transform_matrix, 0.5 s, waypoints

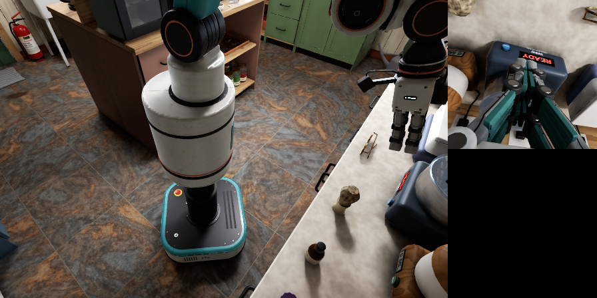R 471 -327 176, 24 -24 -94, 72 70 1, 0. Camera 51 -638 539, 7 67 -74, 100 -9 1
matrix: -0.653 0.716 0.245 0.471 0.677 0.698 -0.236 -0.327 -0.339 0.012 -0.941 0.176; gripper: 0.000

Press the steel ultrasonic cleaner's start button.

matrix: -0.654 0.718 0.239 0.448 0.676 0.696 -0.241 -0.351 -0.340 0.004 -0.941 0.174
